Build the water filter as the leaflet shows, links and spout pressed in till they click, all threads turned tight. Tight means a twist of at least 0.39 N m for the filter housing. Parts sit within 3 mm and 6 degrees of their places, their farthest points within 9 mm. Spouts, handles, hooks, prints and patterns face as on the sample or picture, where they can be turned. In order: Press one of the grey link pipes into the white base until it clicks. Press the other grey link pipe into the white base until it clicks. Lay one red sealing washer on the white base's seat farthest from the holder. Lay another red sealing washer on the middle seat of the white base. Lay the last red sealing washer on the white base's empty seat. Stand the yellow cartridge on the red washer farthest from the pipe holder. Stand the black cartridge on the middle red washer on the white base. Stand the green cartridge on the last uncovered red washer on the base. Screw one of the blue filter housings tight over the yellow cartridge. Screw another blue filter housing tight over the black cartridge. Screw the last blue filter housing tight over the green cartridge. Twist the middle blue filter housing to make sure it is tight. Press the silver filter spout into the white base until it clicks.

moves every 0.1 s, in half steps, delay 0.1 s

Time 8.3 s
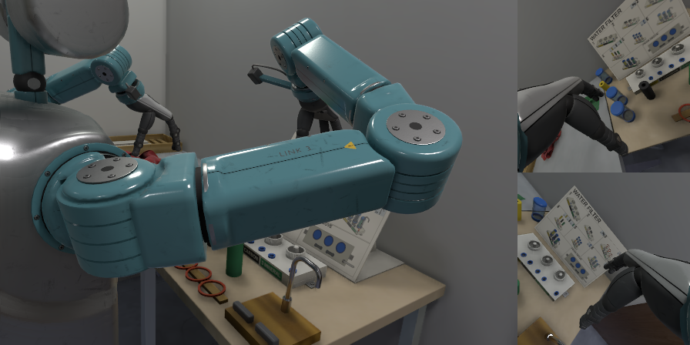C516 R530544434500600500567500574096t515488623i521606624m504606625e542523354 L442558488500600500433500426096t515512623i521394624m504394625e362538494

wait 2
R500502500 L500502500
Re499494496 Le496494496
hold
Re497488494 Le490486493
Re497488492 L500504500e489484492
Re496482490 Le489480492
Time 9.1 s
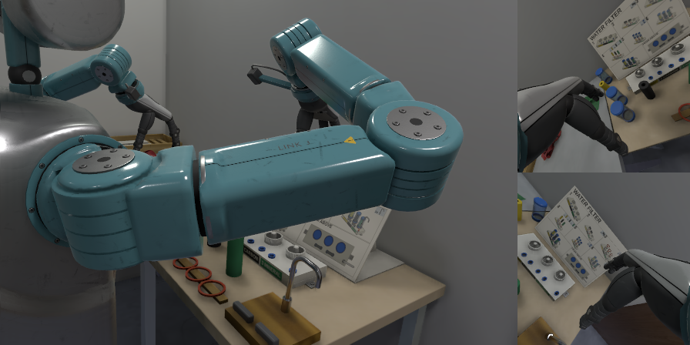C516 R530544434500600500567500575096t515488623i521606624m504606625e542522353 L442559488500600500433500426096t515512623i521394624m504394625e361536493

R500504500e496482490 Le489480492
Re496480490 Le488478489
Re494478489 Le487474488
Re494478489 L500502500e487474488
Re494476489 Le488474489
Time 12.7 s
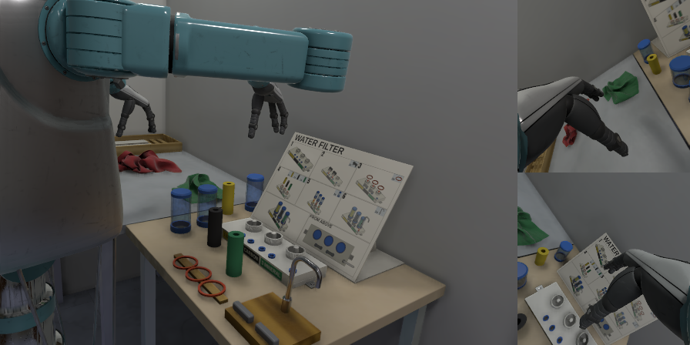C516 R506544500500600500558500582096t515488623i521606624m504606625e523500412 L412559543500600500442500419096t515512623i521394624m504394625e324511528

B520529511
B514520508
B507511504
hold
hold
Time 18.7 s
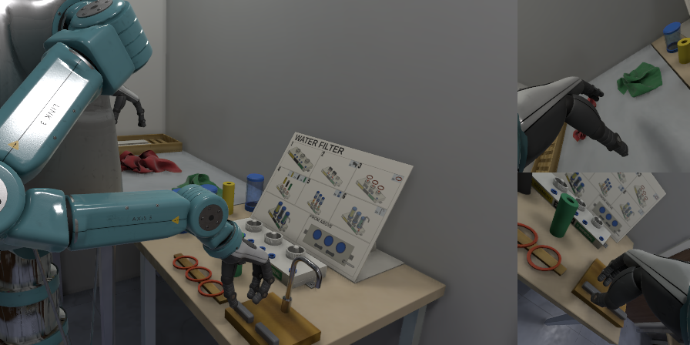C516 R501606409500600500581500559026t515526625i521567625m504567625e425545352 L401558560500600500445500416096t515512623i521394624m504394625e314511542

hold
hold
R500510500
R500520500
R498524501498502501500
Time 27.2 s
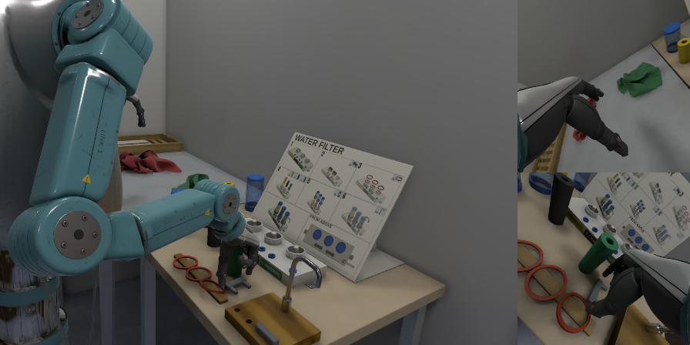C516 R497613440491600500568506573041t515508624i515586625m506543574e444558362 L401558560500600500445500416096t515512623i521394624m504394625e314511542

R498516501
hold
hold
R500506500497500502500t501504500i500498500
R498502501495500504500t501506500i500495500
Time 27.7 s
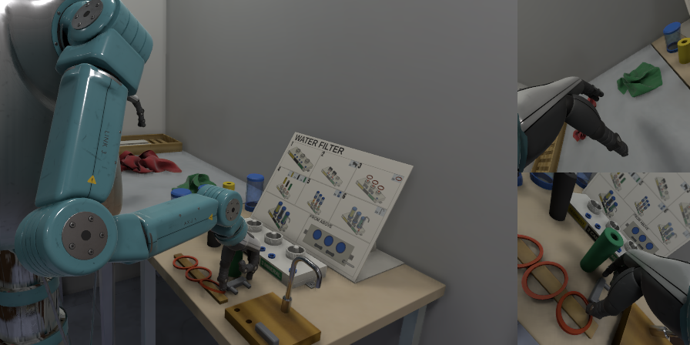C516 R497616440491600499567507574043t514507624i515586625m506543574e446558363 L401558560500600500445500416096t515512623i521394624m504394625e314511542

hold
R498502501t500505500i500495500
Rt500504500i500495500
Ri500495500
Ri501497500
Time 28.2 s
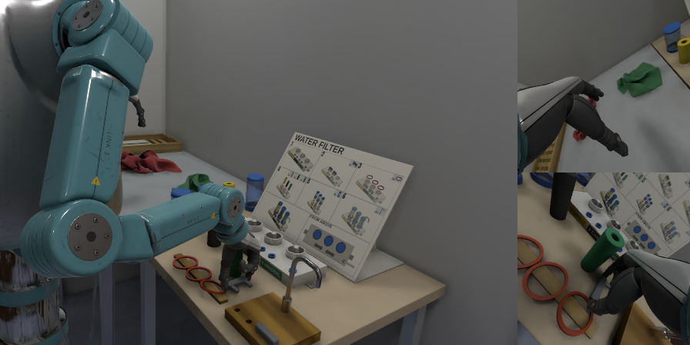C516 R497616440489599497567509574034t515513624i515581625m506543574e447559363 L401558559500600500445500416096t515512623i521394624m504394625e314511542

R499502498t501509499i502490499m500500498
R499500498t501516498i502483498m500500497
R500490500t501518497i501482497m500500497
R500480500500496500500t501519497i501480497m500500497
R501478494500486497500m500500497
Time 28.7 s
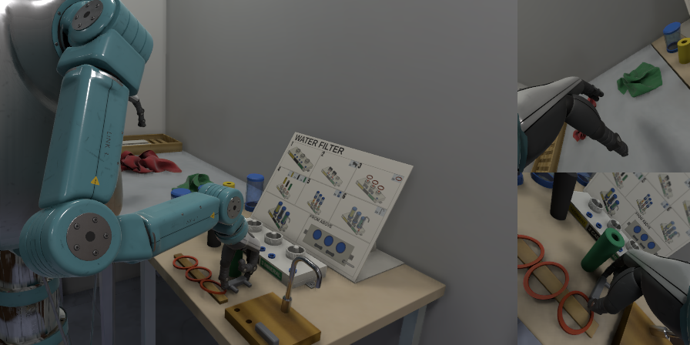C516 R497615440489599497567509573032t515514624i515579625m506543571e446559363 L401558560500600500445500416096t515512623i521394624m504394625e314511542

R499484488501474494500t501519497m500500497
R498492481501462492500m500500497
R496498475501456492500
R496500475498454491500m501500497
R496502478498458491500
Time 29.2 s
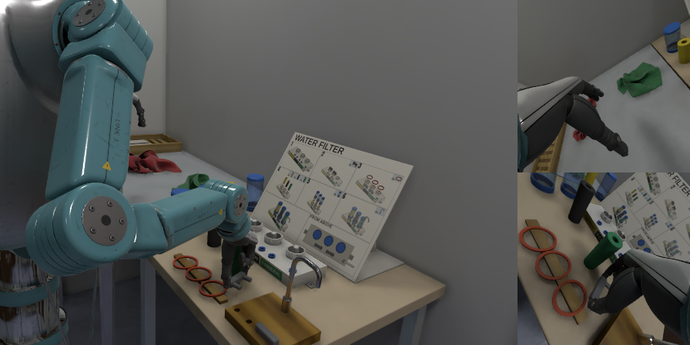C516 R497612436495600496546506589032t515514624i515579625m506544567e455550354 L401558560500600500445500416096t515512623i521394624m504394625e314511542

R495510484499470496500m500500497
R497518490500482497500
R499520496
R500518500500498500500m500501499
R500512500
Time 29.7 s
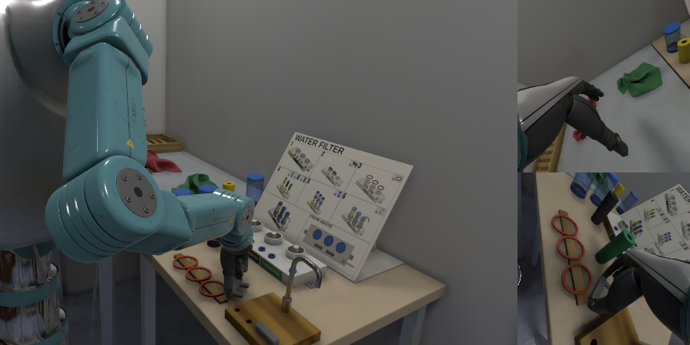C516 R496615432502600495524505597032t515515624i515579625m506544564e463542349 L401558560500600500445500416096t515512623i521394624m504394625e314511542

hold
hold
hold
R500502500500500500500t501510499i501490499
R500500500499500496500t499500500i500499500
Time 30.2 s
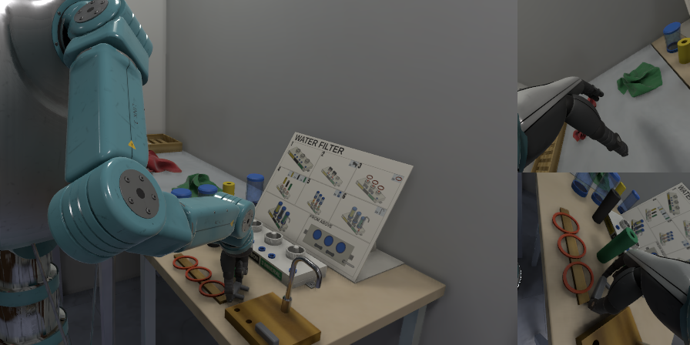C516 R496616432501600494523505597032t514515624i515579625m506545563e464543350 L401558560500600500445500416096t515512623i521394624m504394625e314511542

R496502501496498475500t500499500i500501500
R491504502492496450500t500499500i500501500
R488504501492496436500t500498500i500502500
R492506499490496434500t500498500i500503500
R493506500489496436500t501496500i501504500m500499504e366524542
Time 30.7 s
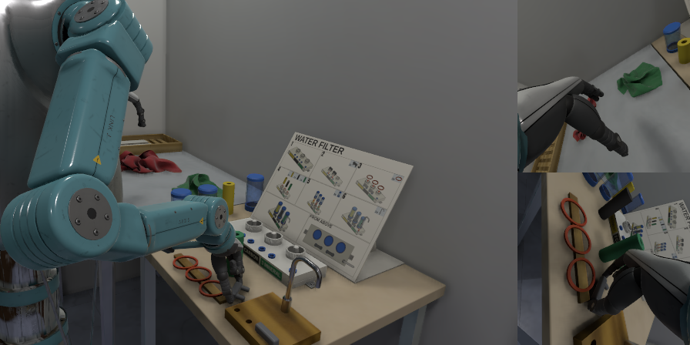C516 R496616432531595491522502597036t514512624i514581625m506545563e446549352 L401558559500600500445500416096t515512623i521394624m504394625e314511542

R494506502488496438500t501497500m500498507e384516546
R494502502493496460500m500499508
Rm500500506
Rm500501504
Rm500501503
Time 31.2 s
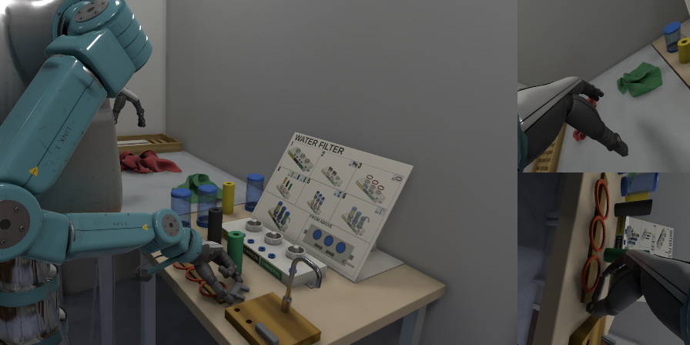C516 R496616433566574486520501598040t515509624i515585625m506543571e423553360 L401558560500600500445500416096t515512623i521394624m504394625e314511542

hold
Rm500500501
Rt500506500i500495500
hold
Ri500495500
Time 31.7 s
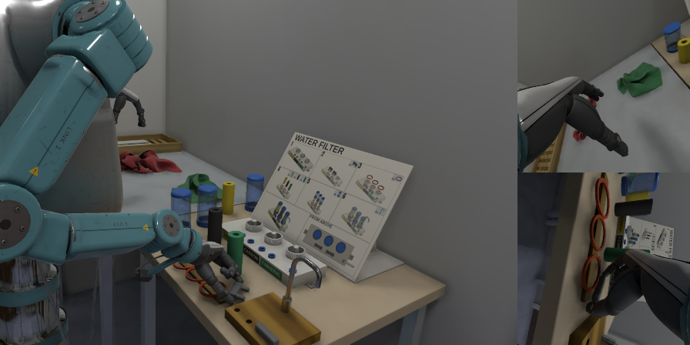C516 R496616433566574486520501598039t515509624i515584625m506544574e423553360 L401558560500600500445500416096t515512623i521394624m504394625e314511542

Rt500504500i500495500
hold
Rt501512499i501488499m500500497
Rt502520497i502481497
Rt502521497i502480497m500500497
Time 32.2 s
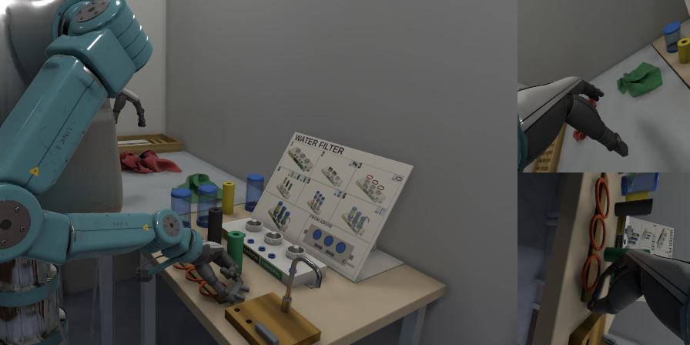C516 R496616433566574486520501598033t515513624i515580625m506544573e423553360 L401558560500600500445500416096t515512623i521394624m504394625e314511542

Rt502522496i502478496m500500497
Rm500500497
Rm500500497
Rm500500497
hold
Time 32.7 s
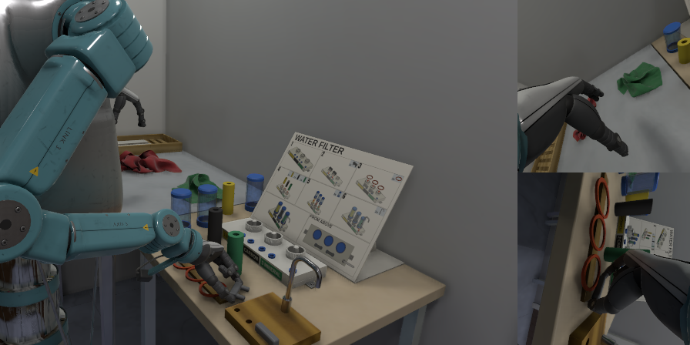C516 R496616433566574486520501598032t515515624i516579625m506544568e423553360 L401558560500600500445500416096t515512623i521394624m504394625e314511542

R500494500503502500500m500500497
R503480500508506504500
R506472501517512512500
R511474502529522521500t501522496m500501498
R514482502533530527500
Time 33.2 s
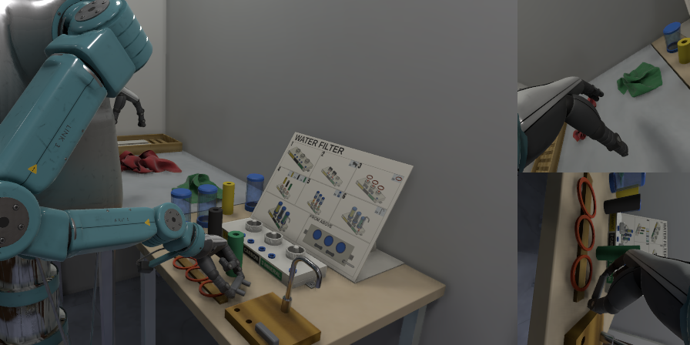C516 R497612433561579489526493596032t515515624i516579625m506544564e423552359 L401558560500600500445500416096t515512623i521394624m504394625e314511542

R517486502536534531500
R515488504536536531500
R515490504536536531500
R515492504535536529500e502508509
R514492505536538528500e513504500
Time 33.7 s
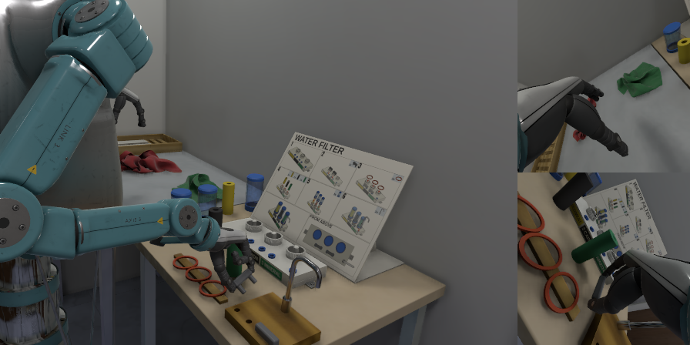C516 R500610434534594502559476577032t515515624i516579625m506545563e424553360 L401558560500600500445500416096t515512623i521394624m504394625e314511542

R514494505536538528500e520500493
R514498505537538529500e520500493
R513500508539538528500e510504500
R512500509541536527500e494508512
R512502509541536527500e483512521
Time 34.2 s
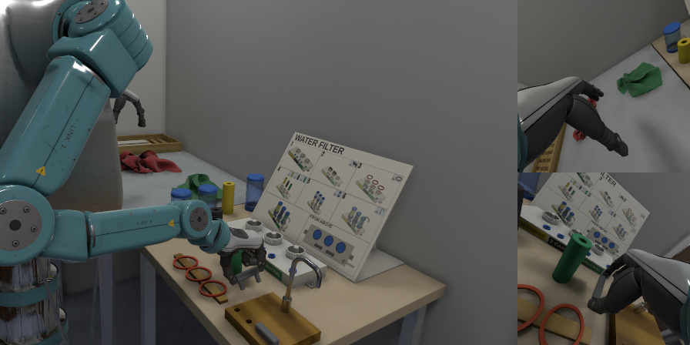C516 R502609437514595528587475542032t515515624i516579625m506545563e428553359 L402558559500600500445500416096t515512623i521394624m504394625e314511542

R510504507542534526500e481512525
R510504510542532526500e484512522
R510504510541532527500
R509510508536528528500
R506514508530520523500
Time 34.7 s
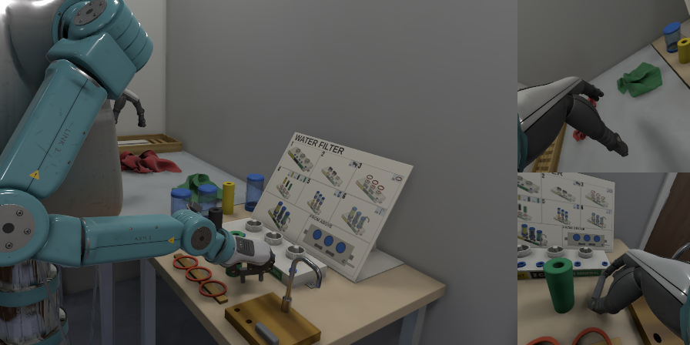C516 R505609440505581559599490506032t515515624i516579625m506545563e424557365 L401558560500600500445500416096t515512623i521394624m504394625e314511542

R504514505519514515500
R504508502509506508500
hold
R500500500
hold
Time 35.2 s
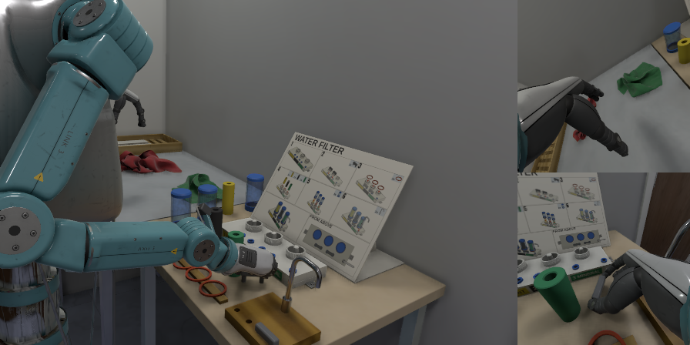C516 R506611442502573568600500497032t515515624i516579625m506545563e425558366 L402558560500600500445500416096t515512623i521394624m504394625e314511542

hold
R500500503486500501500
R500500503475500504500e495514524
R500502503482500503500
R501506502493500500500e510500497
hold
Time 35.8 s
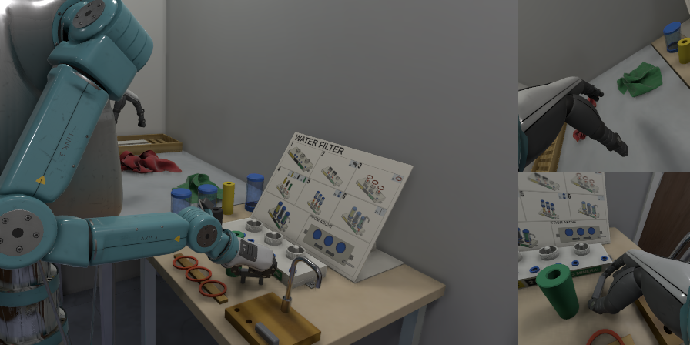C516 R505612442501581559600502497032t515515624i516579625m506545563e424560370 L401558560500600500445500416096t515512623i521394624m504394625e314511542

hold
hold
hold
R499502498
Re507498492
R500502500
